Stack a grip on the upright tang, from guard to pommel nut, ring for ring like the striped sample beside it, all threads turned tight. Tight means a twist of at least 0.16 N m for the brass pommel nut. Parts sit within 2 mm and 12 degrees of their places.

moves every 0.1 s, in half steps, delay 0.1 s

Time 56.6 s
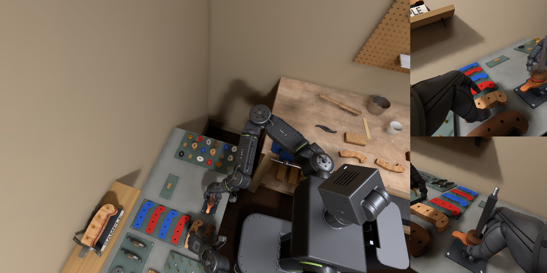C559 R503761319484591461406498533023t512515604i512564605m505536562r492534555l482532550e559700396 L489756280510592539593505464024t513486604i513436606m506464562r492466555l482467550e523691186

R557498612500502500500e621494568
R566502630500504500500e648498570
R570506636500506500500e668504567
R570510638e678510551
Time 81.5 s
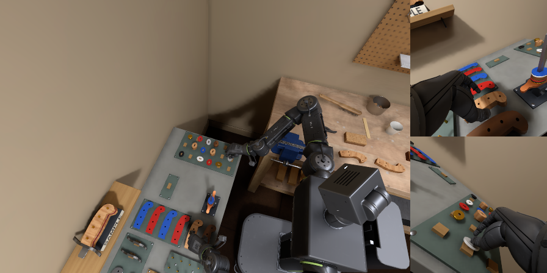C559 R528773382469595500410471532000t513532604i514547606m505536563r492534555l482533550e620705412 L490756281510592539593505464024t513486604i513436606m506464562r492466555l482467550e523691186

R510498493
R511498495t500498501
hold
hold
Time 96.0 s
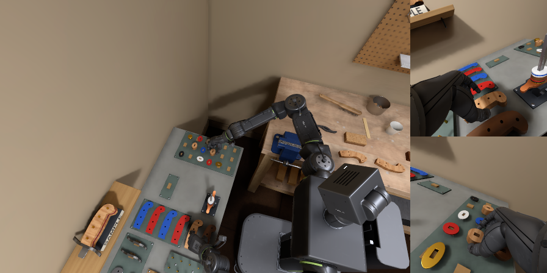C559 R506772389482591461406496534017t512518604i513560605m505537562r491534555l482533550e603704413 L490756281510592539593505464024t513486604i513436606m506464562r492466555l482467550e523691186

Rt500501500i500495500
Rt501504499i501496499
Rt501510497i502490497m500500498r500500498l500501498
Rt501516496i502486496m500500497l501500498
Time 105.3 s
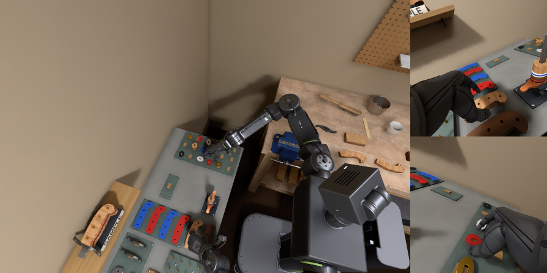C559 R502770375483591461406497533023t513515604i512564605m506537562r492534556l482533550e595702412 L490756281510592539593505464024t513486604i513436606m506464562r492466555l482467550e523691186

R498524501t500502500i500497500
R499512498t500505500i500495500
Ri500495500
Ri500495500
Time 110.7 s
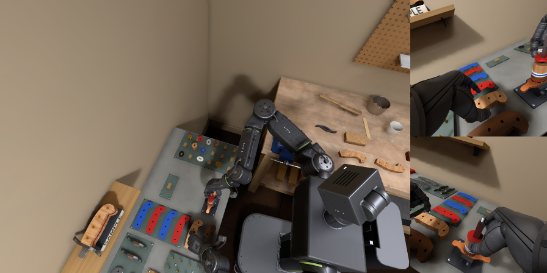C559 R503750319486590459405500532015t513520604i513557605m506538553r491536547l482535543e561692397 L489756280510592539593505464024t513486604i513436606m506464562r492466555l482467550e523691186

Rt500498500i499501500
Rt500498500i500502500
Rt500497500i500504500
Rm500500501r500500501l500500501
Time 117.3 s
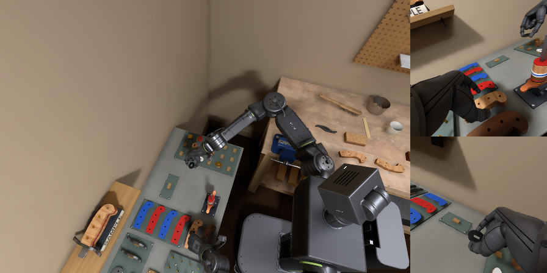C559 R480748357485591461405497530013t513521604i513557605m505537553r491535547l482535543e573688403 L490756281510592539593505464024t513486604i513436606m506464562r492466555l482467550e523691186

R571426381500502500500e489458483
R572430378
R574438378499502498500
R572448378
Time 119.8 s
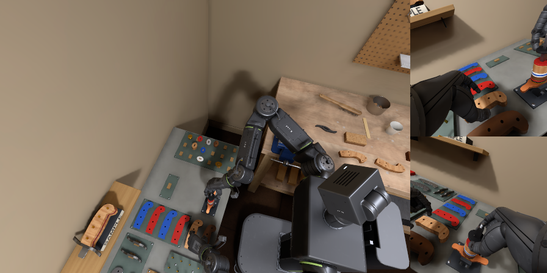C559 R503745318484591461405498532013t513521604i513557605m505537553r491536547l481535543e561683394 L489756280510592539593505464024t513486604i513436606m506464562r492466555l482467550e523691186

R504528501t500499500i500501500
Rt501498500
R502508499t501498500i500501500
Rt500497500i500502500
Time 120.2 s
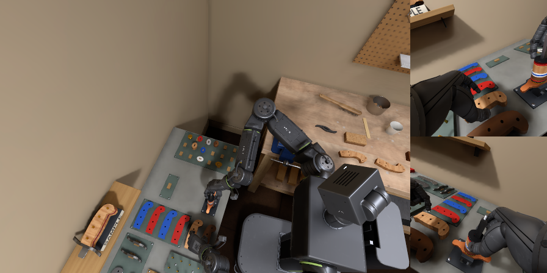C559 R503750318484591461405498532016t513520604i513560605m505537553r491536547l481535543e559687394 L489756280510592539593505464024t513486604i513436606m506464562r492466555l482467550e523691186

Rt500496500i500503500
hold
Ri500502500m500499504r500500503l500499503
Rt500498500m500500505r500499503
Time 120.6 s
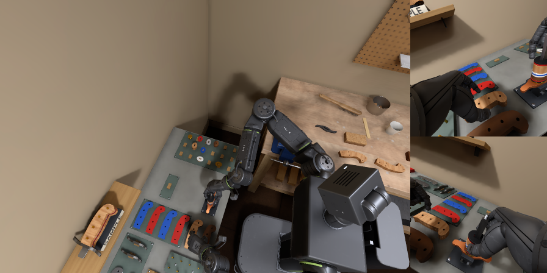C559 R503750318484591461405498532021t513516604i513562605m505537553r491536547l481535543e559687394 L490756280510592539593505464024t513486604i513436606m506464562r492466555l482467550e523691186

Ri500501500m500500505r500498506l501498505
R502500501i500501500m500500505r500500504l500500503
Rm500500504r500500503l500500503
Rm500500503r500500502l500500501
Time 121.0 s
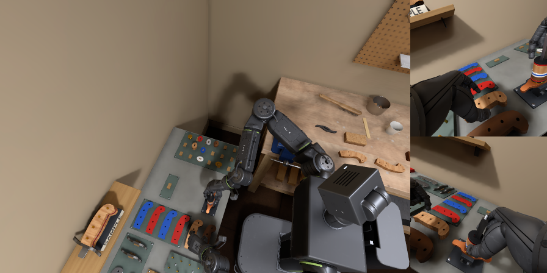C559 R503750318484591461405498532023t513515604i513564605m505537560r491534553l482534547e559687394 L490756280510592539593505464024t513486604i513436606m506464562r492466555l482467550e523691186

Rm500500502r500499503l501500501
Rr500500502l501500501
R502498501r500500501
hold
Rl500499501
R504498513
R505498536
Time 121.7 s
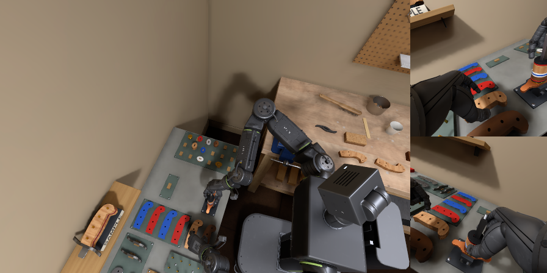C559 R503750318484591461405498532023t513515604i513564605m505537562r491534555l482533549e559687394 L490756280510592539593505464024t513486604i513436606m506464562r492466555l482467550e523691186

R502502568501500498500
R499508601500500494500e576498550
R495514623500500492500t500504500i500495500e586498551
R493518636499500490500e590500548
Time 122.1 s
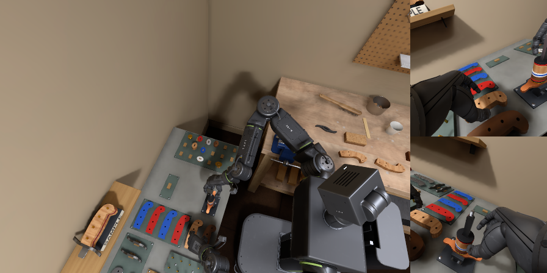C559 R503751326485591462405499532023t513515604i513564605m505537562r491534555l482533550e566688399 L489756280510592539593505464024t513486604i513436606m506464562r492466555l482467550e523691186

R490520641499500490500t500504500i500495500e586512543
R488522641499500490500t500503500i500495500e577520535
R486526642501502489500t500503500i500495500e567530530
R486526642501502489500t500503500i500495500e559530524
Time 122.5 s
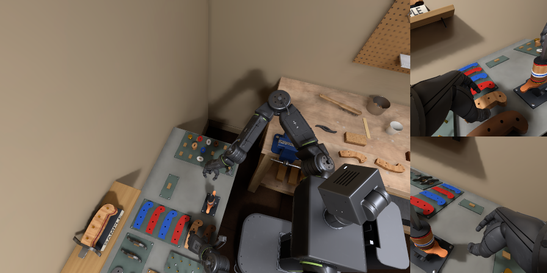C559 R501754347491592461405504532016t513519604i513558605m505537562r491534555l482533550e580689407 L490756281510592539593505464024t513486604i513436606m506464562r492466555l482467550e523691186

R486528642500500487500t500503500i500495500
R486526642501500489500t499503500i500495500
R484526643501500489500t499503500i500495500
R484528643501500489500t500504500i501495500
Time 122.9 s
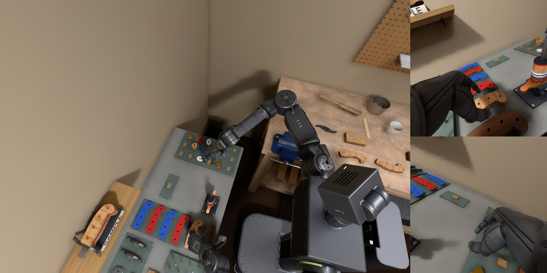C559 R499758369497592461406510532010t513522604i513552605m505537562r491534555l482533550e588693410 L490756281510592539593505464024t513486604i513436606m506464562r492466555l482467550e523692186

R484530641501500489500
R484530641501500489500t500504500i500498500
R485530638501500489500t500504500
R484530636501500489500e459522489
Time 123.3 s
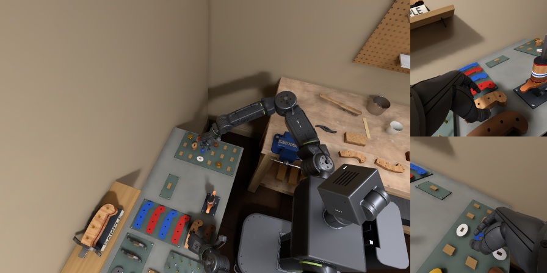C559 R496763391502592461407516533004t513526604i514548606m505537562r491534555l482533550e588696410 L490756281510592539593505464024t513486604i513436606m506464562r492466555l482467550e523692186

R485528625502500491500t500504500
R488524606500500494500t500502500i500496499
R491518576t501508497i502490496m500500498r500500499l501500499
R496510543t500501500i500499500m500499500r501500500l501500500
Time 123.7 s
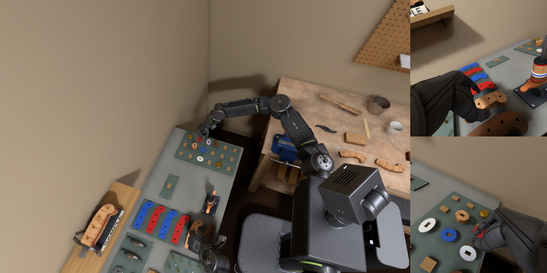C559 R494768411507591460408521533000t513530604i513547605m505537562r491534555l482533550e583699409 L490756281510592539593505464024t513486604i513436606m506464562r492466555l482467550e523691186

R499504519502500499500i500504501m500500501
Rm500500501r500500501
hold
hold
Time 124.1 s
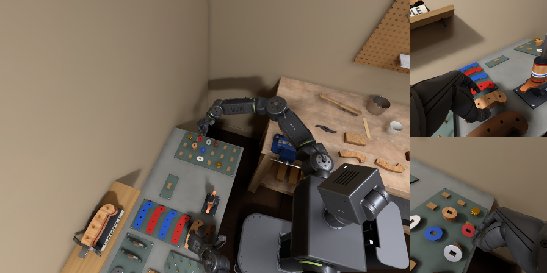C559 R493769417508591460408522532000t513531604i514547605m505536563r492534555l482533550e580702408 L490756281510592539593505464024t513486604i513436606m506464562r492466555l482467550e523691186

hold
hold
hold
R501496496
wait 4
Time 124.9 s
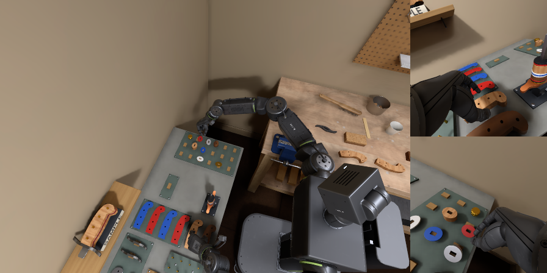C559 R493769416508592461408522533000t513531604i514548605m505536562r492534556l482533550e580701408 L490756281510592539593505464024t513486604i513436606m506464562r492466555l482467550e523691186

R496504487
R491512478
R490522474
R491528478
R496524487
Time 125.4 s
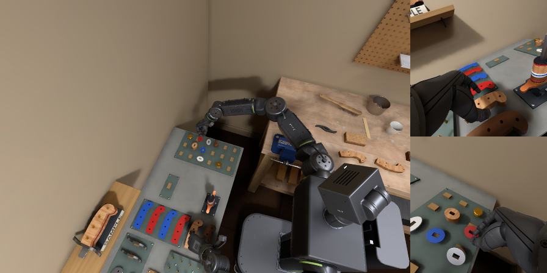C559 R492771414508592461408522533000t513531604i514548605m505536562r492534556l482533550e579702407 L490756281510592539593505464024t513486604i513436606m506464562r492466555l482467550e523691186

hold
R501504496
hold
hold
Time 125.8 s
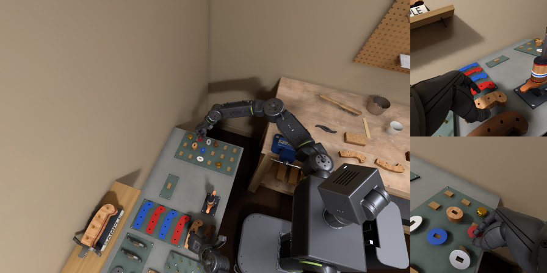C559 R491774413508592461408522533000t513531604i514548605m505536562r492534556l482533550e578703407 L490756281510592539593505464024t513486604i513436606m506464562r492466555l482467550e523691186

hold
hold
R501500498
hold
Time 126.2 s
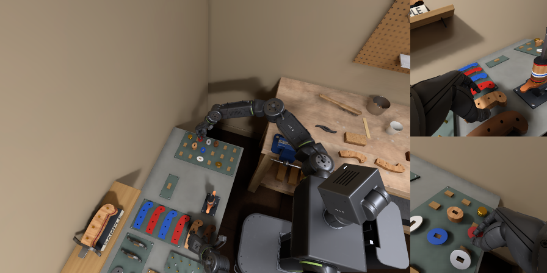C559 R491774413508592461408522533000t513531604i514548605m505536562r492534556l482533550e578703407 L490756281510592539593505464024t513486604i513436606m506464562r492466555l482467550e523691186

R498502499
R494502500i499500500
R491500498
R489498499
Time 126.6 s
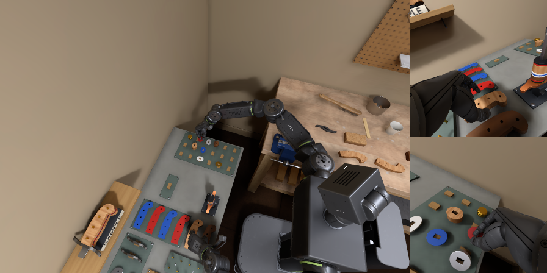C559 R490774413508592461408522533000t513531604i514545605m505536562r492534556l482533550e577704407 L490756281510592539593505464024t513486604i513436606m506464562r492466555l482467550e523691186

R489498499i499503501
R487498500i499504501
R487500500i499506501
R487500500i499507502
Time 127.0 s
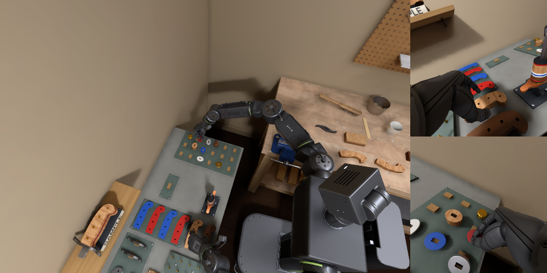C559 R488774413508592461408522533000t513531604i514543604m505536562r492534556l482533550e575704406 L490756281510592539593505464024t513486604i513436606m506464562r492466555l482467550e523691186

R491500498i498509503
Ri498510503
Ri498510503
Ri498510502
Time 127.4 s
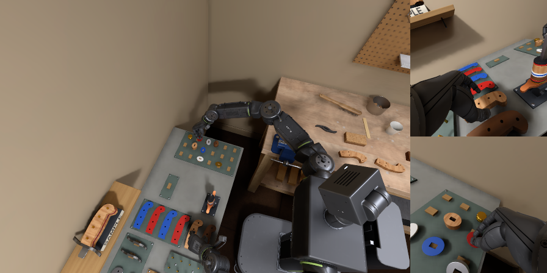C559 R487773413508592461408522533000t513531604i514544604m505536562r492534556l482533550e574704405 L490756280510592539593505464024t513486604i513436606m506464562r492466555l482467550e523691186

Ri498510503
Ri498511503
R502500499i498511503
R502498499i498512502
R502496499i498512502
R504490499
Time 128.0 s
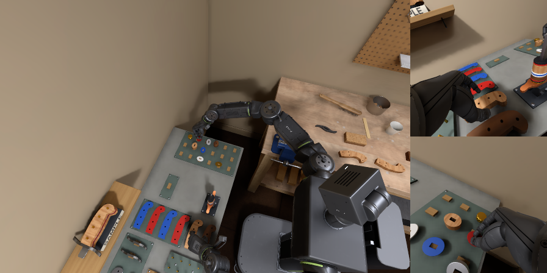C559 R487773413508592461408522533000t513531604i513547606m505536562r492534556l482533550e573704405 L490756280510592539593505464024t513486604i513436606m506464562r492466555l482467550e523691186

R504484499501502502500t500497500i498512501
R506482498502508512500t500491500i498516500
R506480498502516522500t500486500i499518498
R509482495504520528500t500486500i501508498
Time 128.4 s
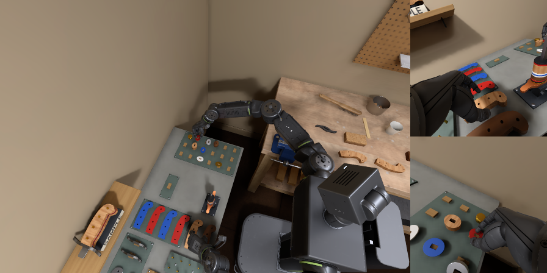C559 R487771413506592461408521534007t513528604i512560607m505537562r492534556l482533550e575703406 L489756281510592539593505464024t513486604i513436606m506464562r492466555l482467550e523691186

R509484495504520528500i501500499
R508488493504518526500i501496500
R507490494501516523500i500496500
R506494492502514520500i500498500
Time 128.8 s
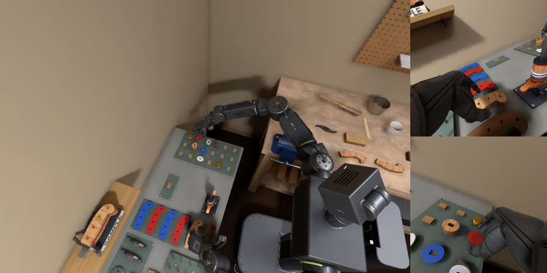C559 R487769413489592463410507543024t513515604i512566605m505537562r492534556l482533550e583701409 L490756281510592539593505464024t513486604i513436606m506464562r492466555l482467550e523691186

R506494492501512518500
hold
R504496493500504508500
hold
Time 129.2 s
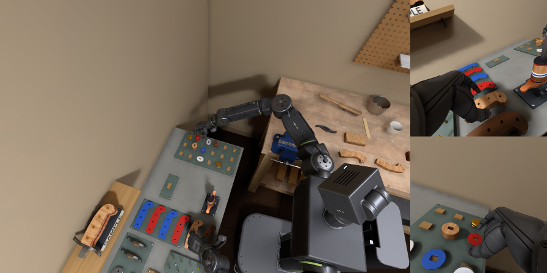C559 R487769412478591465413498549023t513514604i512564605m505536562r492534556l482533550e586700410 L490756281510592539593505464024t513486604i513436606m506464562r492466555l482467550e523691186

hold
hold
hold
R497510505500504500500
R493522511500506500500
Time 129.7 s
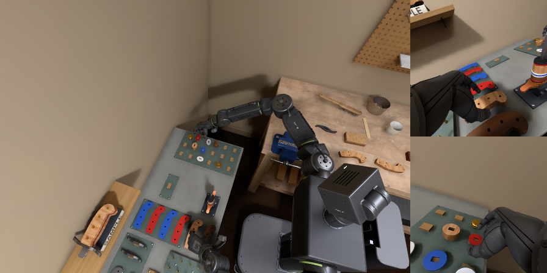C559 R487768412476591465414496550023t513514604i512564605m505536562r492534556l482533550e587700410 L490756281510592539593505464024t513486604i513436606m506464562r492466555l482467550e523691186

R493534512500508500500
R495536510500508500500
R497532505
R499522502t500502500i500498500e493522496
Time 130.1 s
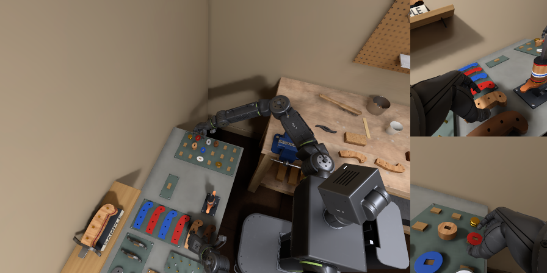C559 R486772413475591466415497553023t513514604i512564605m505536562r492534556l482533550e584701409 L490756281510592539593505464024t513486604i513436606m506464562r492466555l482467550e523691186

Rt500505500i500496500e493516498
R501506498i500496500
Rt500504500i500496500
Rt500504500i500496500
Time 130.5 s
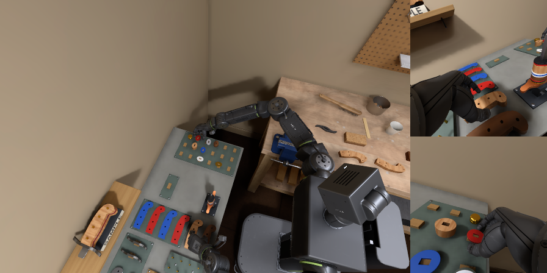C559 R486776414475591466416497554018t513518604i513561605m505536562r492534556l482533550e584704409 L490756281510592539593505464024t513486604i513436606m506464562r492466555l482467550e523691186

Ri500496500
Rt500501500i500498500
Rt500504499i501495499r500500499
Rt501510498i502490498m500500498r500500497l500500498
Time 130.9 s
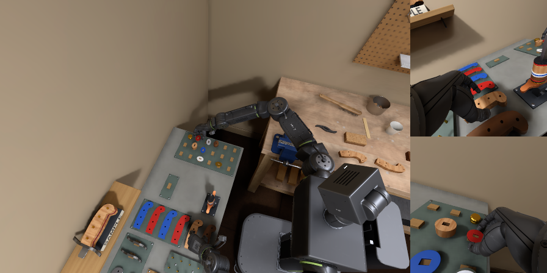C559 R486776414475591466416497554015t513520604i513559605m505536562r492534556l482533550e583704409 L490756281510592539593505464024t513486604i513436606m506464562r492466555l482467550e523691186

Rt501514496i502486496m500500497
hold
R503494495t501515496i501486496m500500497r500500498l501500498
R504476486m500500497r500500498
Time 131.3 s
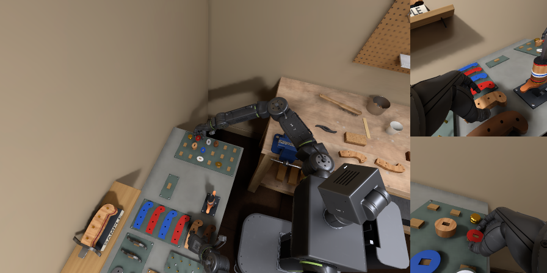C559 R486776414475591466416497554013t513521604i513558605m505536560r492534553l482533548e583704409 L490756281510592539593505464024t513486604i513436606m506464562r492466555l482467550e523691186

R507456473r500500498l501500498
R510432449m500500497r500500498l500500498
R516420422500498500500
R518414401m500500497r500500498l500500498
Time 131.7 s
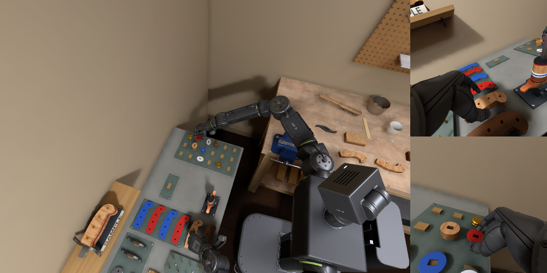C559 R486771411475591466416497554013t513521604i513557605m505537557r492534551l483533546e586701410 L490756281510592539593505464024t513486604i513436606m506464562r492466555l482467550e523691186

R521414387
R523418382500498500500
R523422376500496500500m500501499r500501498l500501499
R525428375e499478498
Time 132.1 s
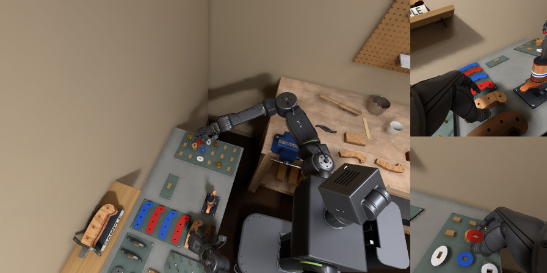C559 R489758395475591466416496554013t513521604i512557605m505537554r492533549l482533544e591698411 L490756281510592539593505464024t513486604i513436606m506464562r492466555l482467550e523691186

R524430372e488472495
R526434371498496499500
R526436369
R527440369499496498500r499501499l500501500
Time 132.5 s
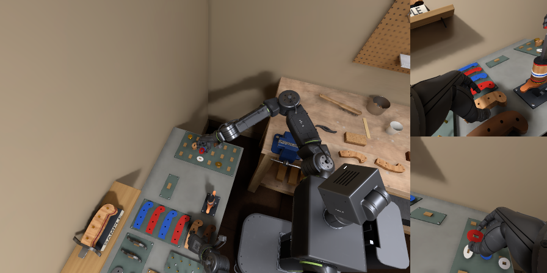C559 R492748377475591466415496552014t513521604i512557605m505537553r492534548l482534543e591694411 L490756281510592539593505464024t513486604i513436606m506464562r492466555l482467550e523691186

R527442367
R527446367500496500500
R526448365e433464472
R526452365498496501500e423458460
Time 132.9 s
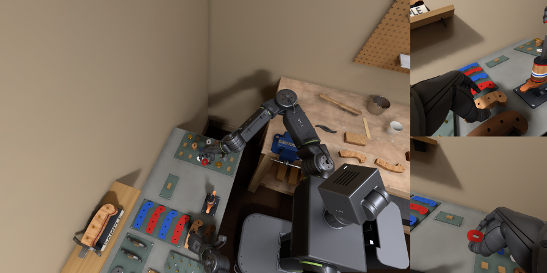C559 R496739357476591466414497551014t513521604i512557605m505537553r491535547l482535543e585690409 L490756281510592539593505464024t513486604i513436606m506464562r492466555l482467550e523691186

R526456365499496498500e417454454
R528464364499496498500e412454445
R527474367e410456437
R523488382e418458435
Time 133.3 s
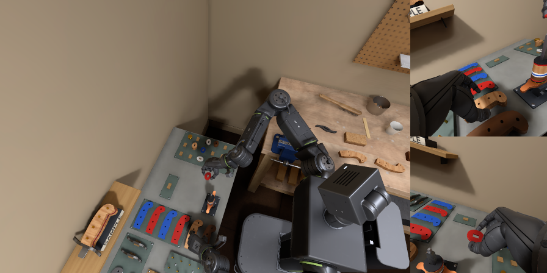C559 R500732336477591465413497550014t513521604i512557605m505537553r491535547l482535543e573684402 L490756281510592539593505464024t513486604i513436606m506464562r492466555l482467550e523691186

R520502406e434460440
R514506442e458472458
R510504470e479484477
Re491494492
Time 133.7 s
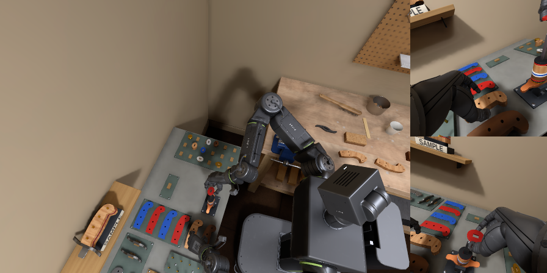C559 R503731320478591465413498549014t513521604i512557605m505537553r491535547l482535543e562677393 L489756280510592539593505464024t513486604i513436606m506464562r492466555l482467550e523691186

hold
hold
R502500499500498500500
hold
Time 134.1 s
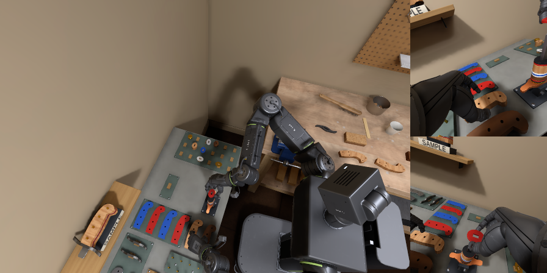C559 R503731319478591465413498549014t513521604i512557605m505537553r491535547l482535543e561677392 L490756280510592539593505464024t513486604i513436606m506464562r492466555l482467550e523691186

hold
R502502501500496500500
R501504502500494500500
R501510502
R501514502
